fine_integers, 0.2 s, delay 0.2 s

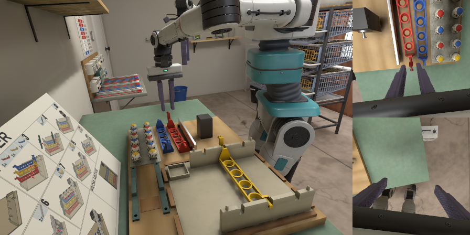R 430 -95 247, 0 0 -100, 0 -100 0, 128. L 484 212 108, 0 0 -100, 92 39 0, 28. Base. Camera 323 987 396, 15 -91 -39, -99 -13 -7
43027,-9504,24665,-31414,1,1,12800,48429,21156,10820,-17334,-26184,-5,2771,0,0,0

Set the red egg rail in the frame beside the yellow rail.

43023,-9499,24668,-31416,1,0,12800,48375,21236,7936,-17324,-26194,-4,2771,-1,5,-1
